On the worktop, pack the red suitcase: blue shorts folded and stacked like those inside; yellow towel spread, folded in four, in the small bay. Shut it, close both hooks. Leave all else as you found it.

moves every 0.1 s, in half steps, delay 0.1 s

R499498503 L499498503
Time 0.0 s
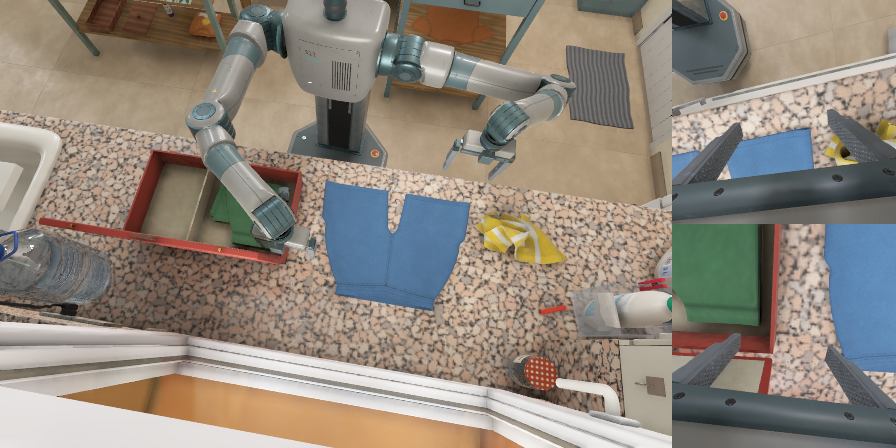C572 R472742308500600500597500476128e425693378 L606745370500600500597500476128e663715420

R498490514
R495476533
R492456559e452468520
R488438585e434444533
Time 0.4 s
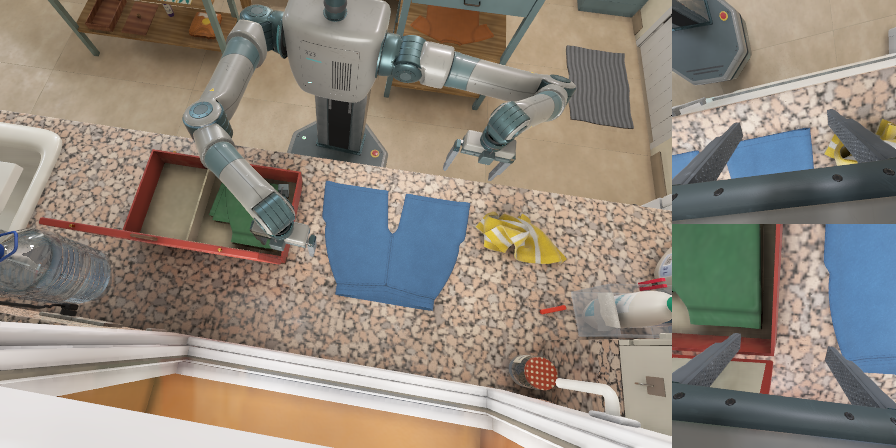C572 R471739313500600500597500476128e421691379 L606745370500600500597500476128e663715420

R483426602e429424542
R479424611e427426547
R471424610e430422554
R468426607e434428557
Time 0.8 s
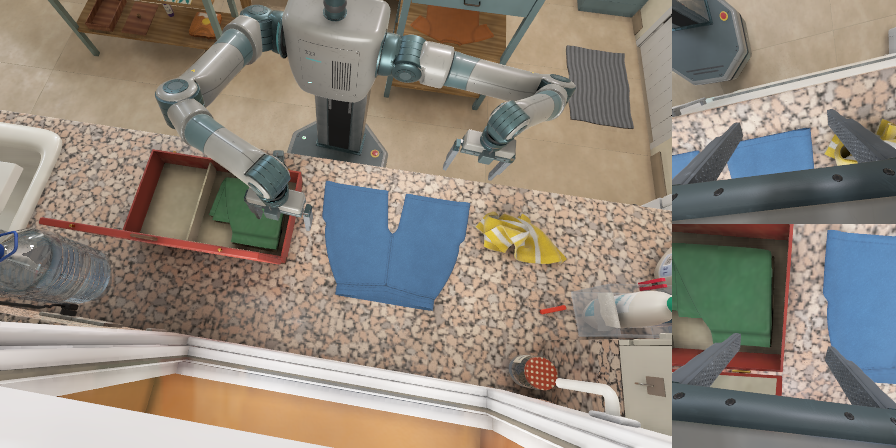C572 R468727330499600499597500476128e407678387 L606745370500600500597500476128e663715420

R463428605e436436558
R458430605
R453430603e438444566
R447432604e438440575
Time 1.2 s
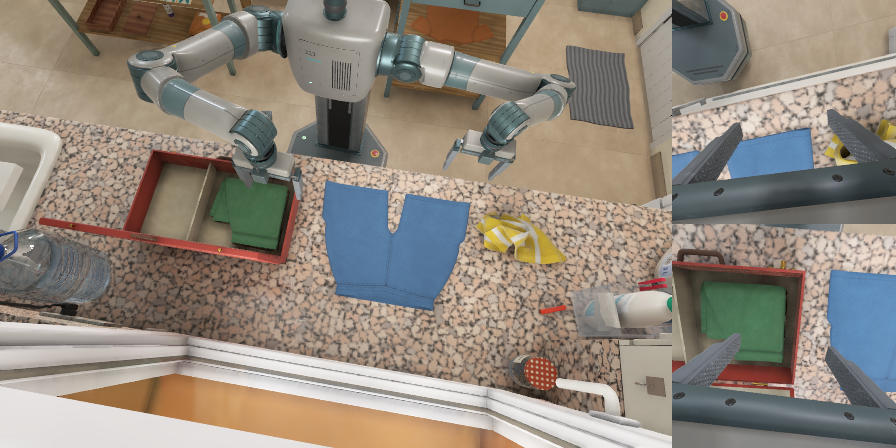C572 R462717345499600499597500476128e398670395 L606745370500600500597500476128e663715420

R441434602e437448578
R435436603502500499500e434462577
R429438599e436460585
R424438599e435458594
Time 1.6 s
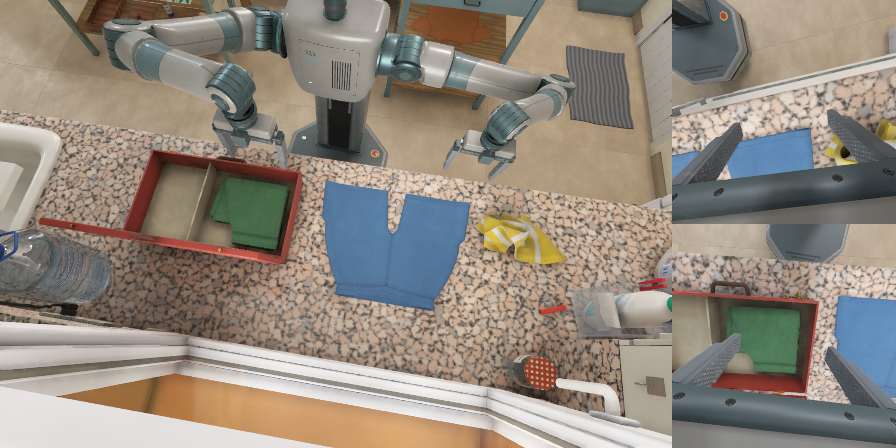C572 R452706363500600499597500476128e387661409 L606745370500600500597500476128e663715420

R424444592e440468589
R430450583e447484575
R441462567e459490563
R453470550e472482559
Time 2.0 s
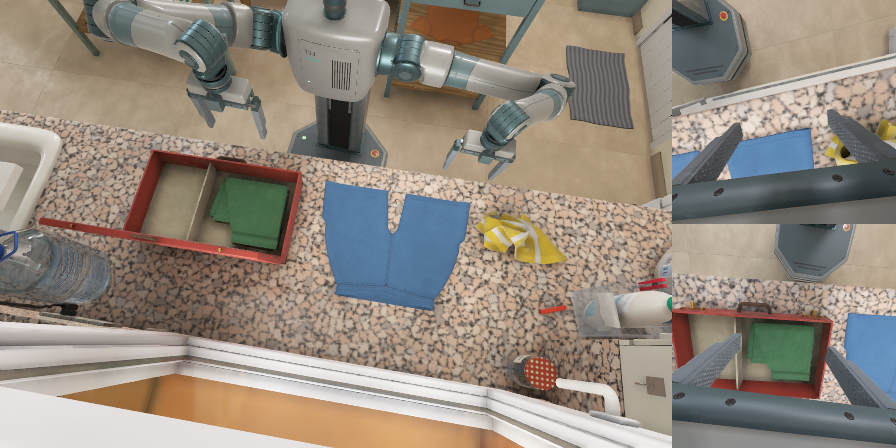C572 R440696378500600499597500476128e376655425 L606745370500600500597500476128e663715420

R467480533e483482545
Re494488525
hold
hold
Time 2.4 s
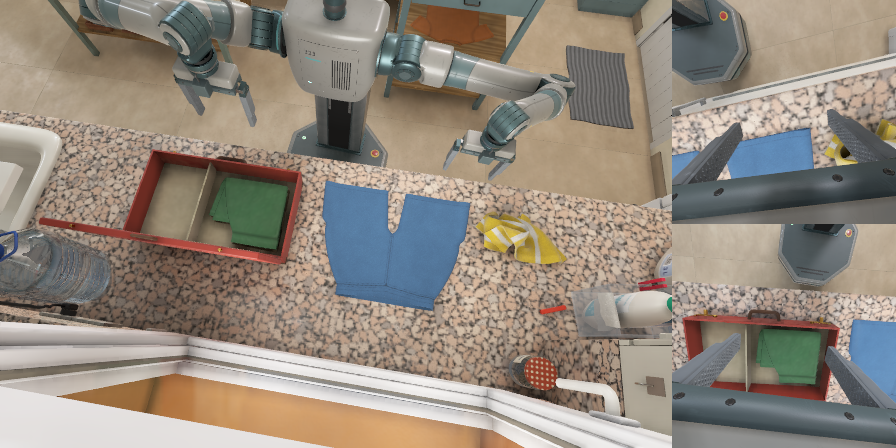C572 R435693383500600500597500476128e372652433 L606745370500600500597500476128e663715420

hold
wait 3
R498498505
R496498506
hold
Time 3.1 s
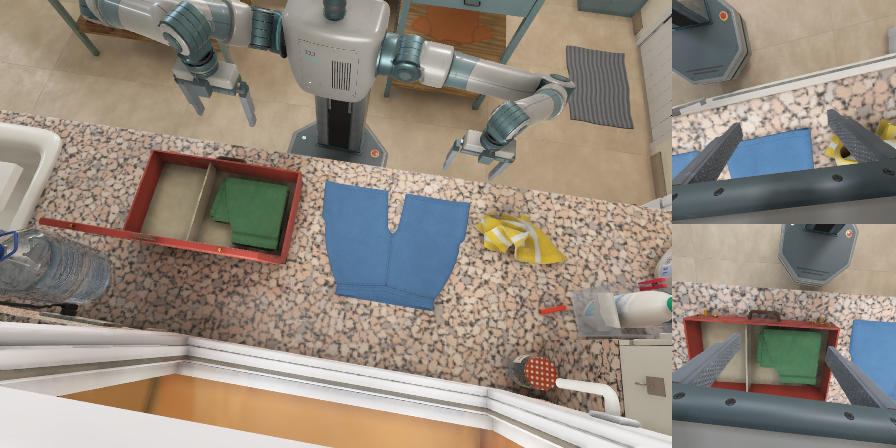C572 R435693383500600500597500476128e372652433 L606745370500600500597500476128e663715420

hold
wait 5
L498498501
hold
L499498498
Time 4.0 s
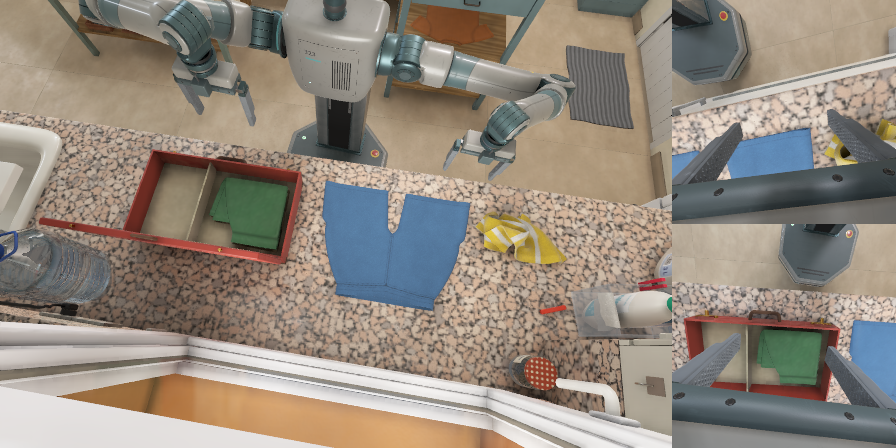C572 R435693383500600500597500476128e371652434 L606745370500600500597500476128e663715420

hold
L499500498501498502500
L499500498
L498500496
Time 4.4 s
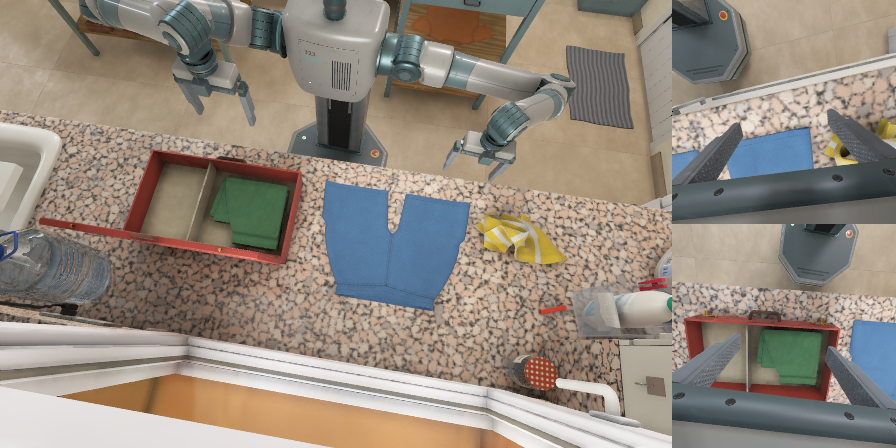C572 R435693383500600500597500476128e371652434 L606745369499600501597501476128e663715420

Re501500497 L498500496499500503500e497506495
L498500496e497508493
L497502495499500503500e497506493
L497502495e500504496
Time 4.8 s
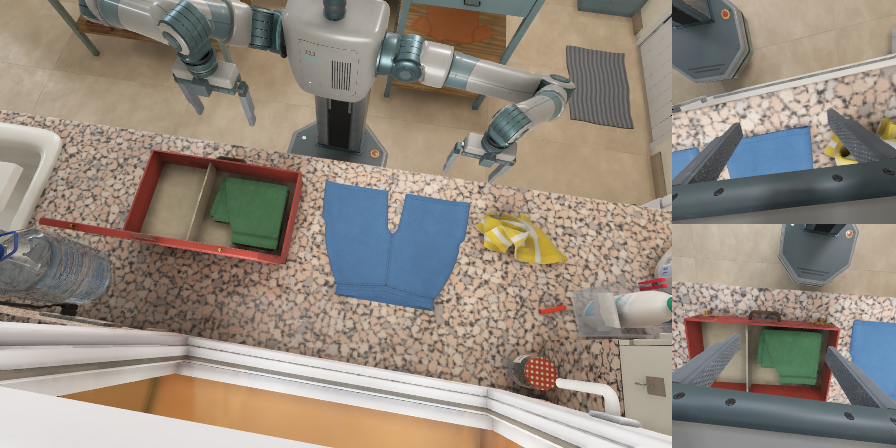C572 R435693383500600500597500476128e371652434 L606745368498600501597502477128e663716419

L497502495501498502500e500502496
L499500494e499500494
L498500492501498502500e499498494
L498502490e499498494
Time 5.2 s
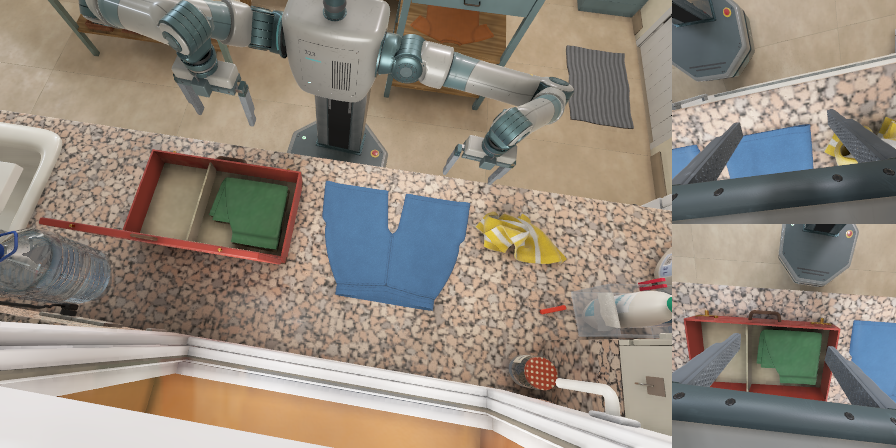C572 R435693383500600500597500476128e371652434 L606746367497600501597503477128e662717418

L498502490499500503500e498498496
L498502490499500503500e498502492
L498502490e498500492
L498500490501498502500e498498490
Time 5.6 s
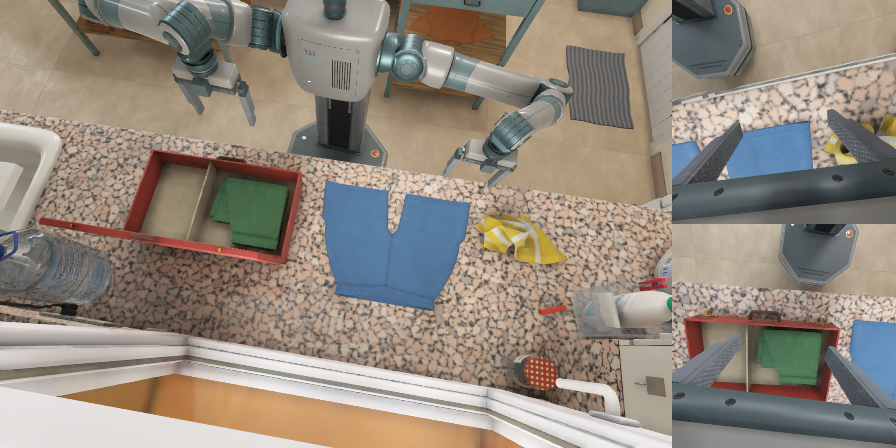C572 R435693383500600500597500476128e371652434 L606747364495600501597505478128e662718417

L498500490e498498490
Re500498500 L497502488501500502500e496500491
L497502488e499504489
L497500488e499504487
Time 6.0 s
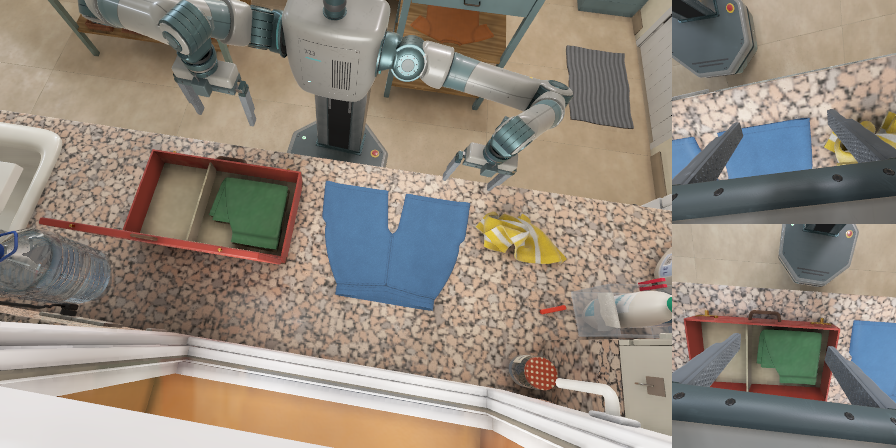C572 R435693383500600500597500476128e371652434 L605747362495600502597506478128e661717415

L496500486e498506486
L496500486e498504486
L498500486501498502500e498502486
L498498486e496502486
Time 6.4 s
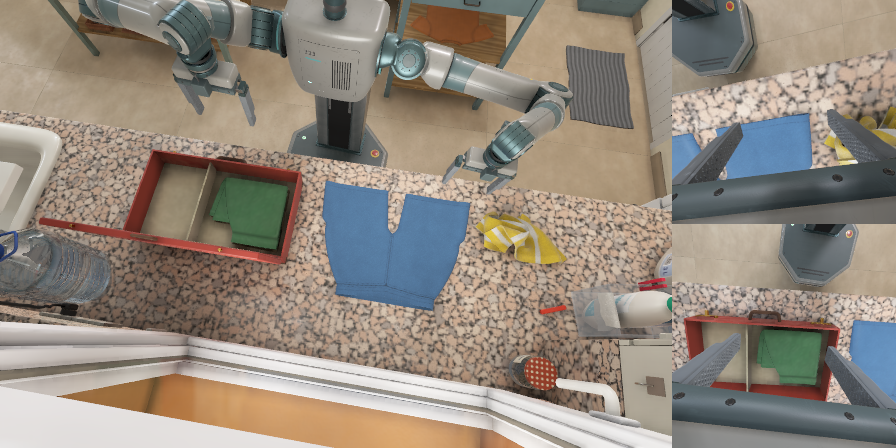C572 R435693383500600500597500476128e372652434 L605748359494600502597506478128e661717413

Re502500499 L498496486e494498487
L498496486e496498486
L498496486497500499500e495496485
Re499506494 L498496486e494496487
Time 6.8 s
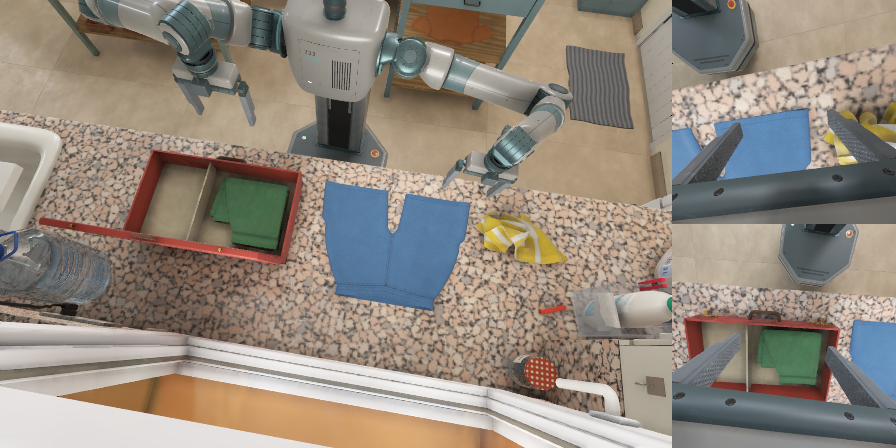C572 R435693383500600500597500476128e372652434 L605748357493600502597507479128e660717412

L498496486499500498500e496496486
Re500504496 L500496487e494492487
R499498503 L500496487499500498500e493494485
Re502500499 L501494488e495492489
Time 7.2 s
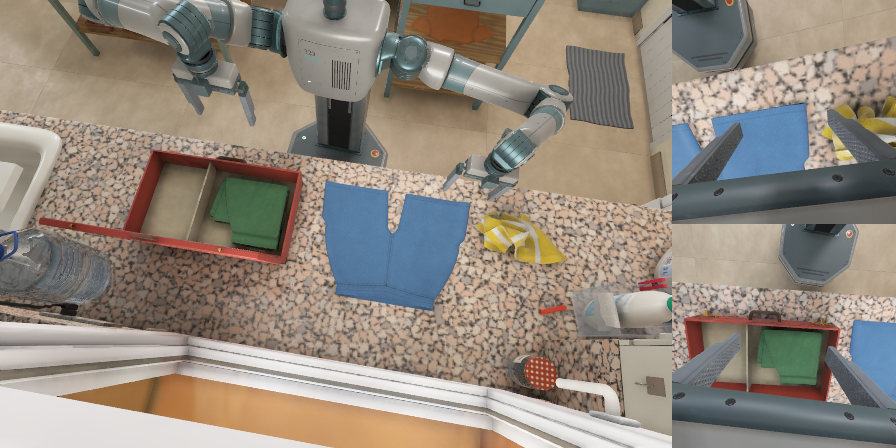C572 R435693383500600500597500476128e371652434 L605747354494600502598506479128e659715410

Re502502499 L501492488499498498500e495490489
L501492488499498498500e493490490
L501494488498498496500e493490490
L503494488e494490492
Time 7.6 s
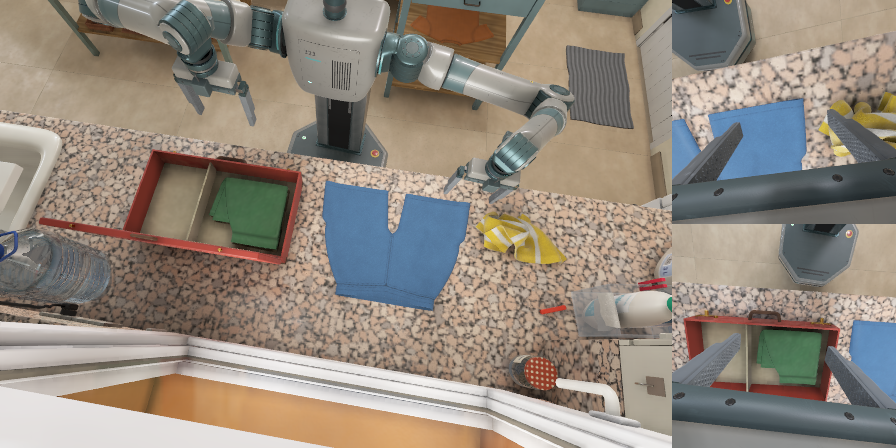C572 R435693383500600500597500476128e372652434 L605746351495600502598505480128e659713408

L504492489e495490494
L505492491499498498500e496490495
L503492492e495488494
L504492494498498496500e496486495
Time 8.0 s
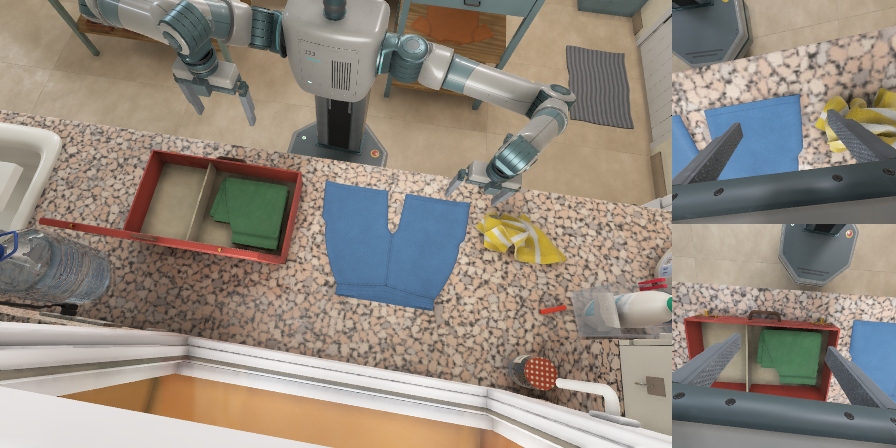C572 R435693383500600500597500476128e372652434 L606746349496600501598504480128e658711408

L504492494e498490496
L506492493e496488495
L506494493499498498500
L505494496
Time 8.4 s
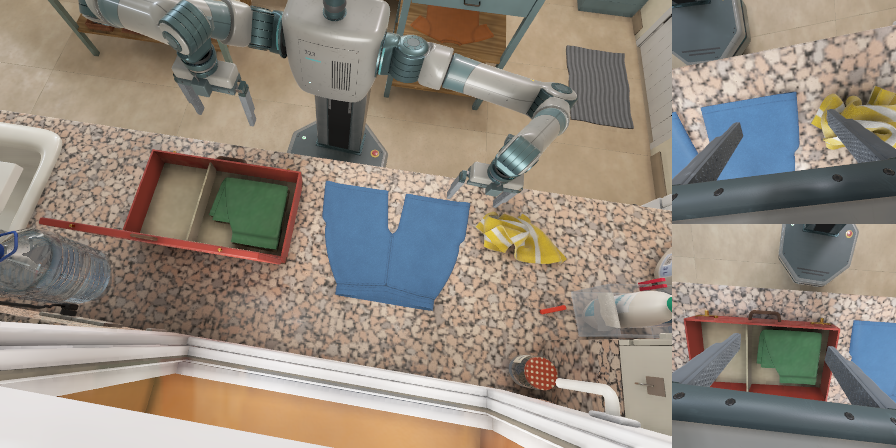C572 R435693383500600500597500476128e372652434 L607745347498600501598502481128e658710407

L505494496498498496500
L504492498e496490495
L504494498e499492498
L504494498e497488499
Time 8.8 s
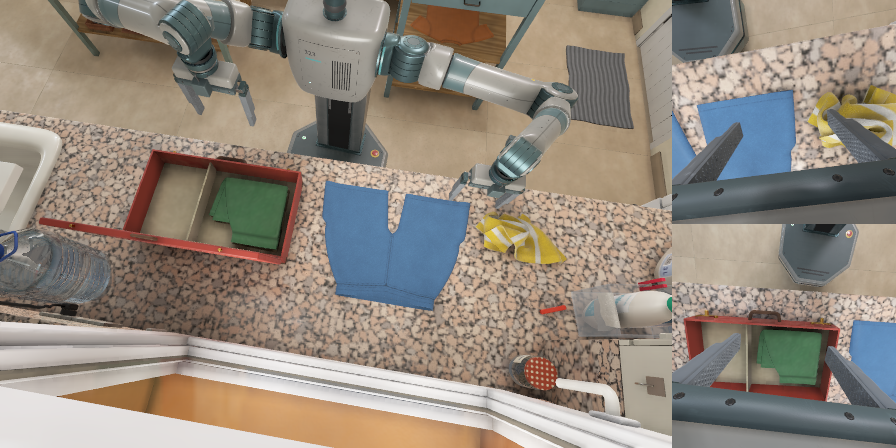C572 R435693383500600500597500476128e372652434 L608744346499600500598501482128e658709407

hold
L502494499
L500496500499498498500
L500496500
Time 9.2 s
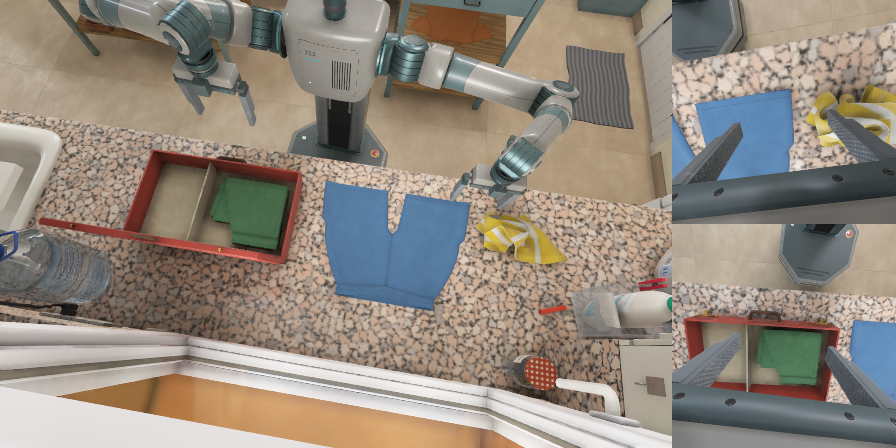C572 R435693383500600500597500476128e372652434 L609744345499600500598501482128e658708407

hold
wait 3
L498496505
hold
L498494505
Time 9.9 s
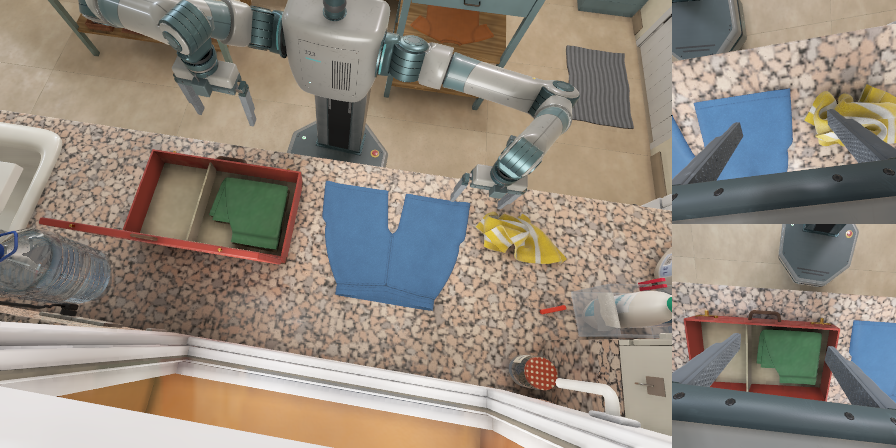C572 R435693383500600500597500476128e372652434 L609744345500600500599500483128e658708407

hold
hold
hold
hold
L494498501500502500500 B500501501
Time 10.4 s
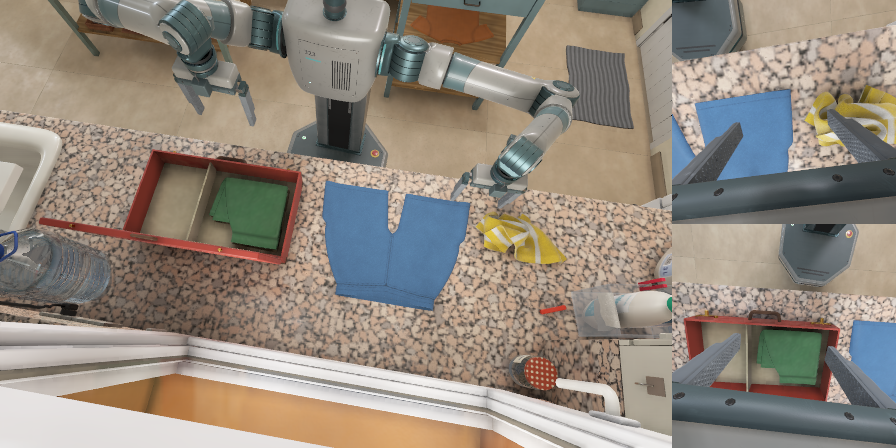C572 R435693383500600500597500476128e372652434 L609743345500600500599500483128e658707407

L488498499 B500502503
L480498496500502500500 B500503505
L472498493500504500500 B501504508
L463498491 B501506510
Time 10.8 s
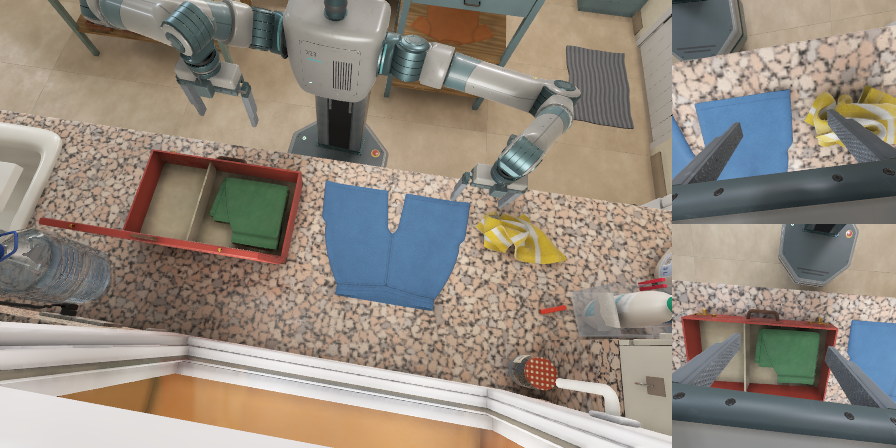C572 R437693382500600500597500477128e373652431 L609743346500600500599500483128e659707407

L455498488500506500500 B501507512
L449498486500508500500 B501508514
L442498485500508500500 B501509516
L434498482500508500500 B501510517
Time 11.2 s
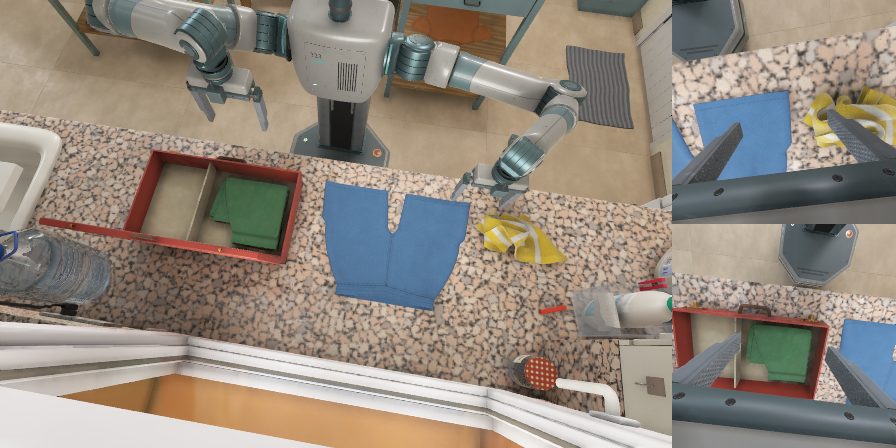C572 R445693378500600500598500481128e379652425 L610743346500600500599500483128e662705406

L427498481498510501500 B501511519
L422498479498510501500e465478443 B501511520
L419498478500510500500e461474439 B501512521
L416496475500512500500 B502513522
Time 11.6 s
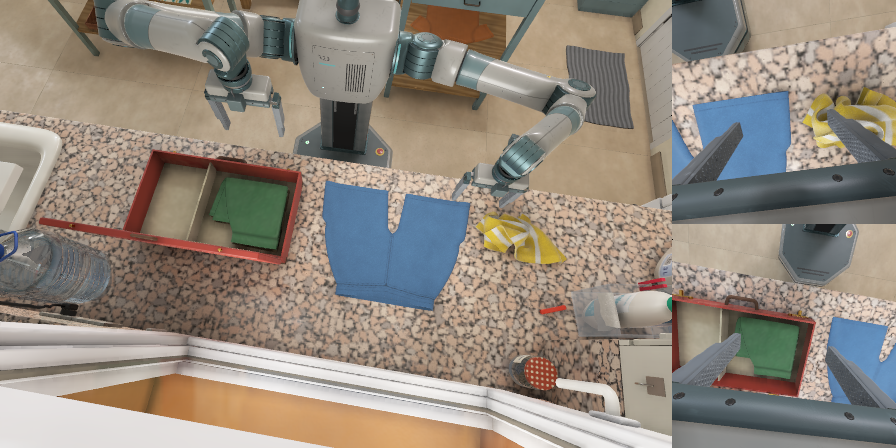C572 R456693373500600500599500487128e387652416 L610743346500600500599500483128e666702404

L413496474500512500500 B502513523
L410498473499512503500 B501513524
L409498474499512503500 B501514524
L409498476498512501500 B502514524
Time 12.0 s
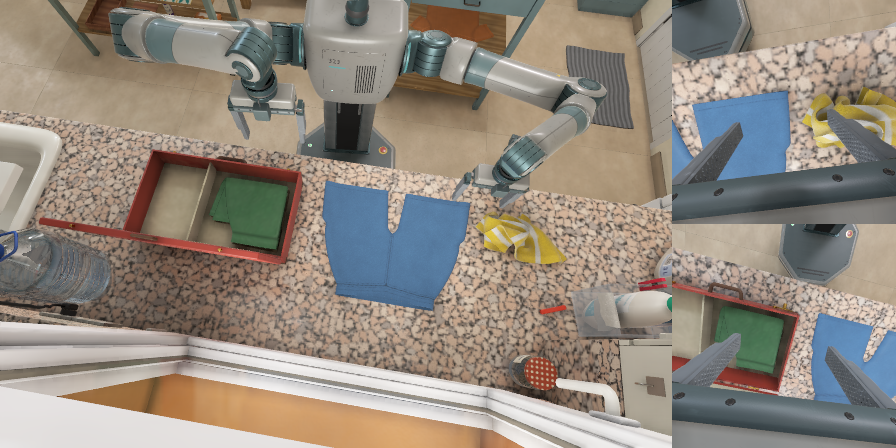C572 R470693367500600500600500495128e398652405 L610743346500600500599500483128e670698402

L409498476500512500500 B502513523
L410498473500512500500e447480432 B501513523
L411498475500512500500 B501513522
L417496477498510501500 B501512521
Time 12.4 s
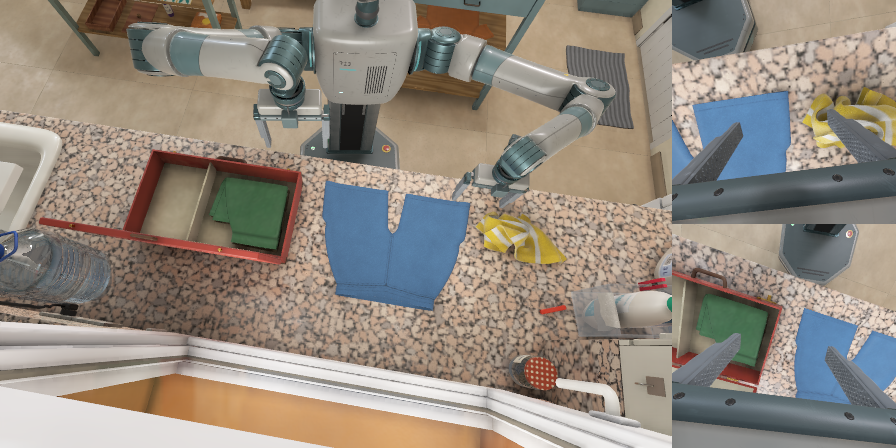C572 R482693363500600500600500501128e407652398 L610743346500600501599500483128e672696400

L422498479498510501500 B501511520
L426498479500510500500 B501511519
L434498480500510500500 B502510517
L439498482500508500500 B502509515
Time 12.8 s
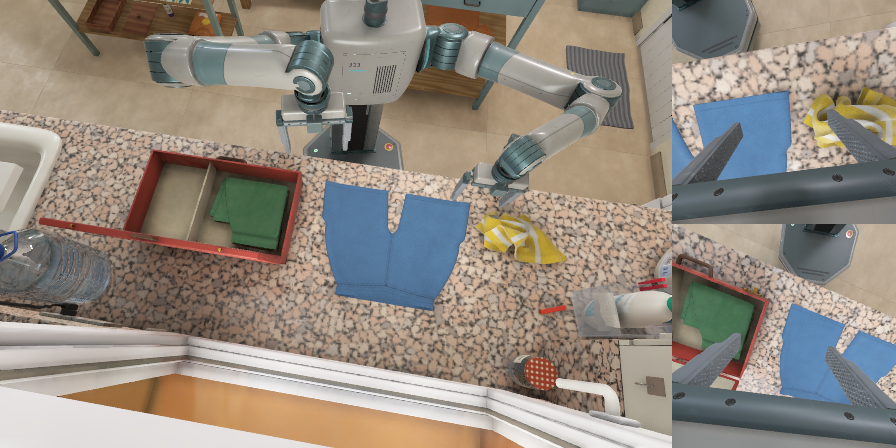C572 R495693360500600500600500507128e419652389 L610743346501600500598500483128e674693398

L446498483498506501500 B501507513
L452498487498506501500 B500506512
L461496492 B500505510
L469496495500504500500e479494479 B501505507
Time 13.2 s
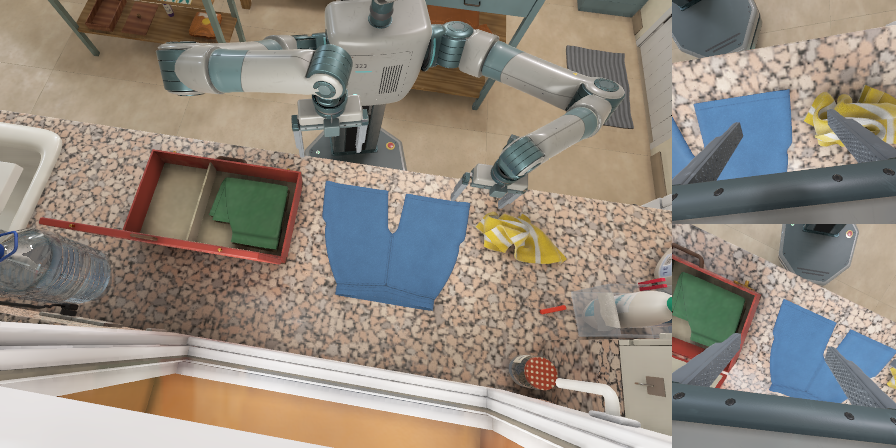C572 R502693359500600500599500511128e425652385 L609743346500600500599500483128e675693397

L478498495e484492485 B501503504
L487500495 B500502503
hold
hold
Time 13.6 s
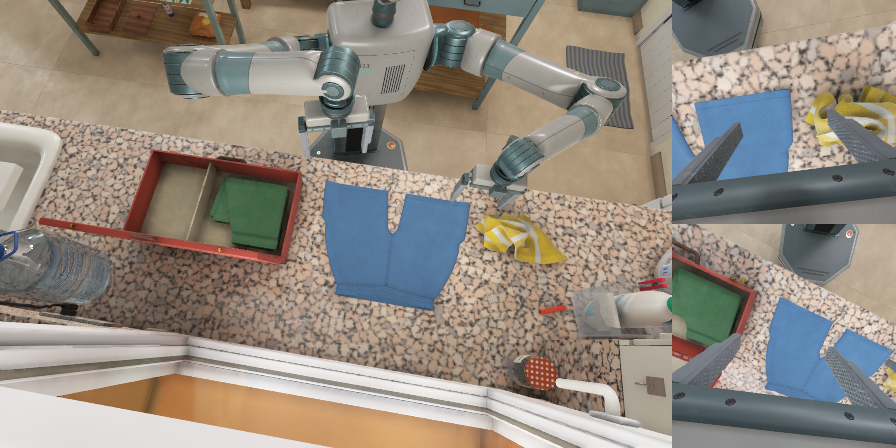C572 R504693358500600500599500512128e427652384 L609743345500600500598500483128e674691396

hold
L499498503
hold
hold
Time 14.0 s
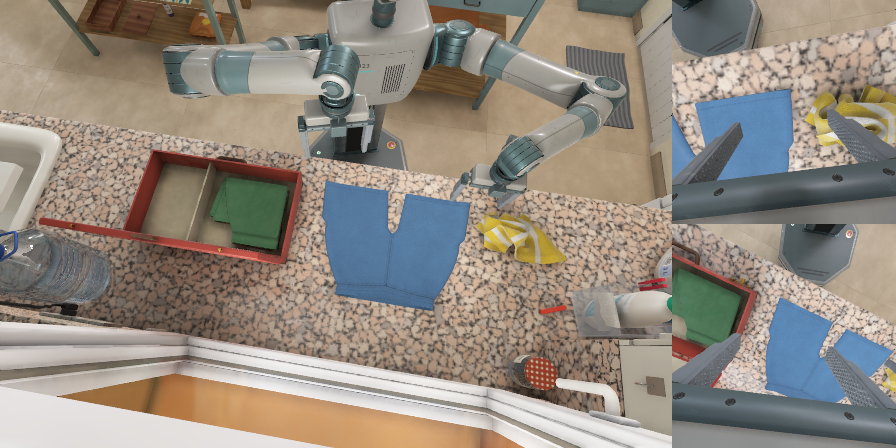C572 R504693358500600500599500512128e427652384 L608743345500600500598500483128e674691396

hold
R509506485498502501500 L499502503500500500497
R517516466497504499500 L499506503500500500490
R532532437496506500500 L499512503
R543542416496506500500e546516457 L501514502500500500494
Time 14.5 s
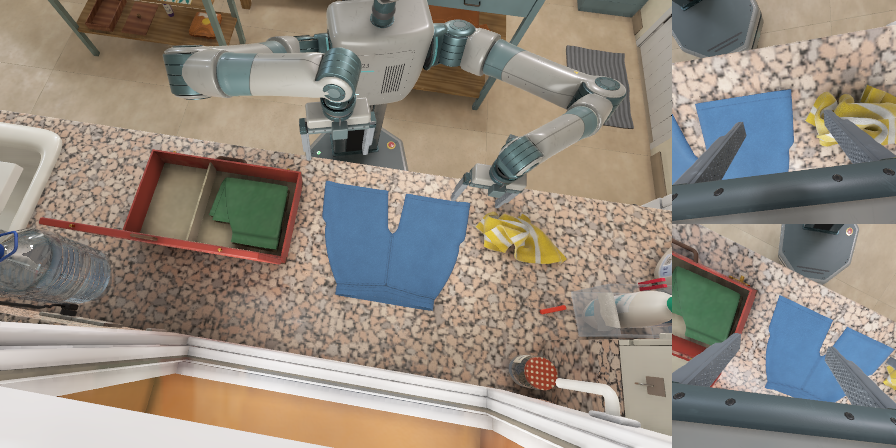C572 R506695355500600499599500511128e430653381 L608744346500600500598500483118e674692396

R551548406494508501500e557518452 L499516503
R556550406493508499500e561518452 L499516503500500500493
R557552410493510499500e563524451 L499518503
R558552411493510499500e565524455 L499518503500500500494
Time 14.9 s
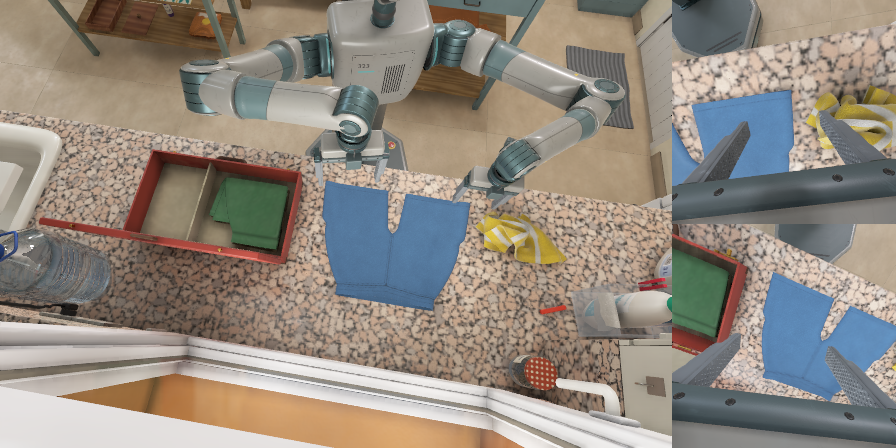C572 R514702341500600497600501507128e437655374 L608747346500600500598500483105e675693396

R559554413491510500500 L499518503
R562556414491508500500 L499518503500500500493
R564556420490508498500 L499518503
R566558423490508498490 L499518503498500501494
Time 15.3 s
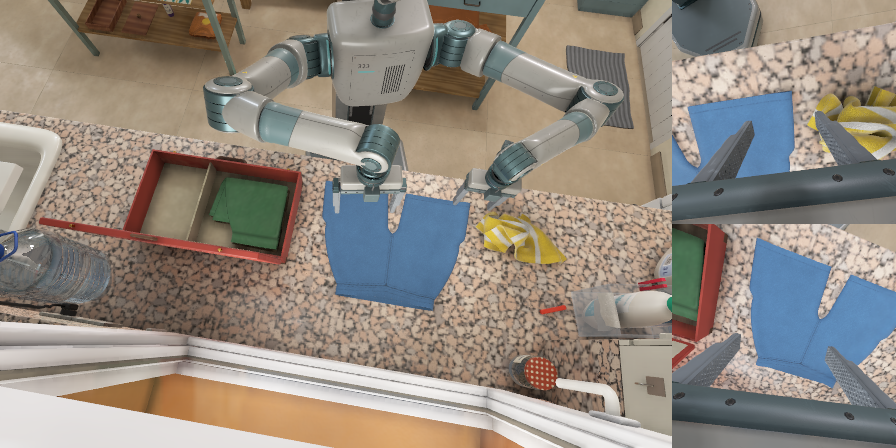C572 R525713323499600493600501500128e452660365 L608751346500600500598500483092e675695396

R568558427491508500500 L497516503
R571558430493508499485e585532465 L497516503500500500493
R576558432493508499500 L497516503
R579560433491508500487 L499518503500500500493
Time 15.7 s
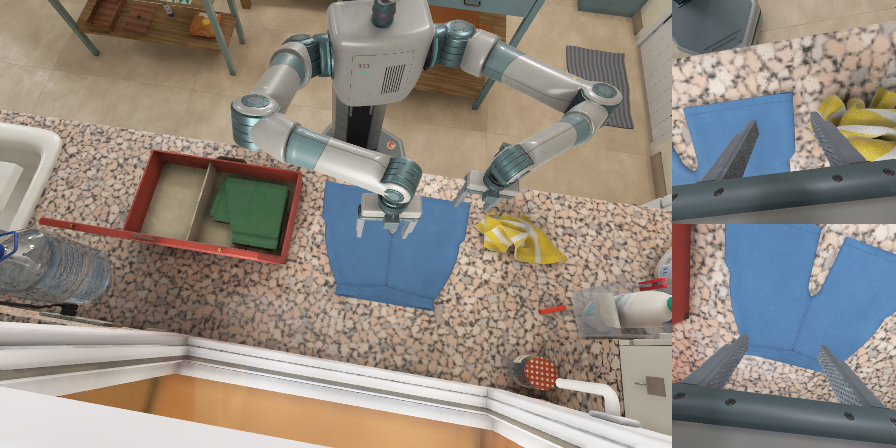C572 R536722312499599490600501496104e462665360 L608753346500600500599500483079e676697396

R582560434491508500500 L499518503
R584560435491508500486 L499518503500500500494
R586562438493508499500 L497516503
R585564441491508500486 L497516503500500500493
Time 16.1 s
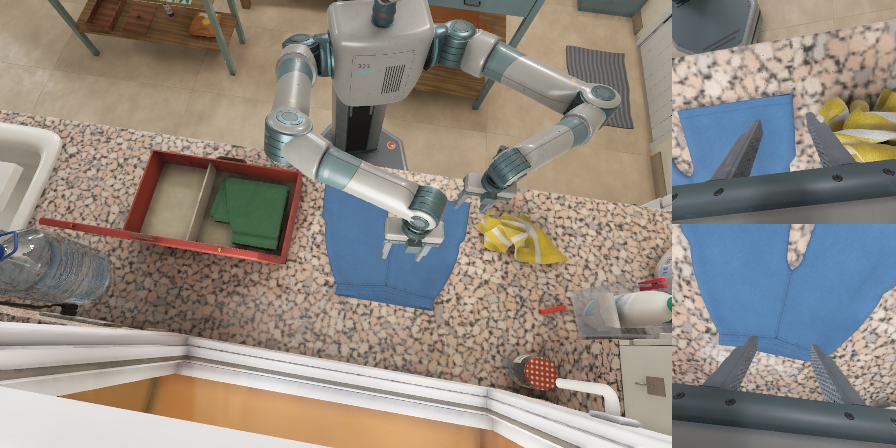C572 R552734298498599486600501491077e484674354 L609757346500600500598500483066e676699396

R582566444491508500500 L496516502
R579568446491508500487 L496518502498500501494
R576574450493508499500 L497518503
R569576453493508499496 L497516503500500500495
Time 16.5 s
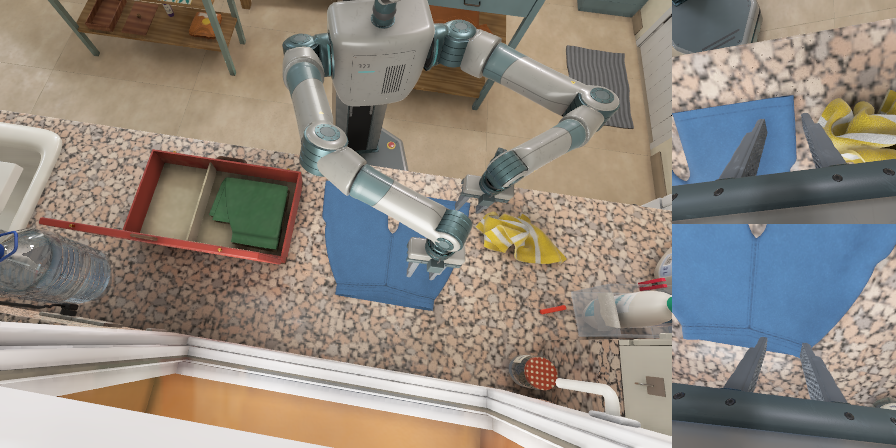C572 R566746288497598483599500486050e504684353 L608761346500600500598500483053e677701396

R556574463 L497514503
R544568471494504501500 L496512502
R529556482 L496510502
R519544489 L496506502
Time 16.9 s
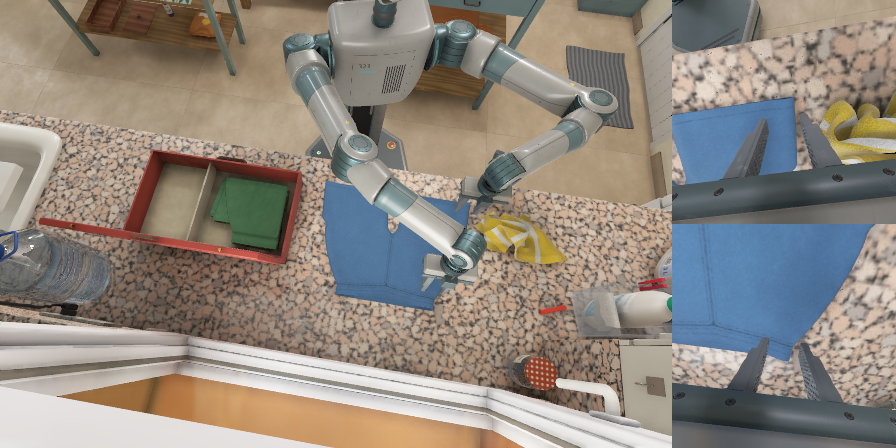C572 R576759281496598480598500482046e519696356 L608764346500600500598500483048e676702396

R509526496
L497500503500500500497
L499498503500500500497
L499498503
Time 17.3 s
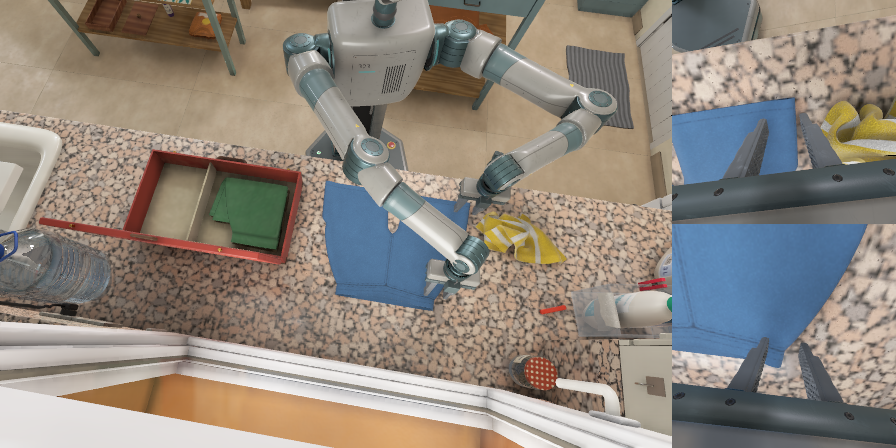C572 R578764280496598480598500482046e522699357 L608765346500600500598500483045e677703396

hold
hold
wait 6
R494504507 L496506502
R494512507 L496512502
